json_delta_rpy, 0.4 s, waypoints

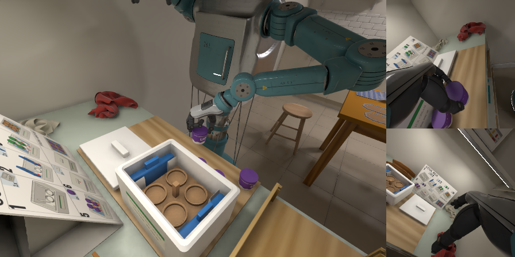R 405 -38 495, 0 0 -100, 100 0 0, 96, tips 15 -12 123, 21 106 124, 4 106 125. L 388 207 127, -9 -10 -99, -74 68 0, 35, tips 15 -11 125, 15 -77 125, 7 -44 69. Camera 764 555 501, -57 -58 -59, -75 66 8

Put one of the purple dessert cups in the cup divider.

{"right": {"position": {"x": 0.0, "y": 0.1, "z": 0.0}}, "left": {"position": {"x": 63.5, "y": 34.0, "z": 74.3}, "rotation": {"roll": 0.1, "pitch": -0.2, "yaw": -4.5}, "grip": 0.21, "thumb": {"thumb_x": 0.8, "thumb_y": -14.8, "thumb_z": -1.1}, "index": {"index_x": 1.2, "index_y": 13.7, "index_z": -1.9}, "middle": {"middle_x": 0.0, "middle_y": 0.0, "middle_z": -4.8}}}
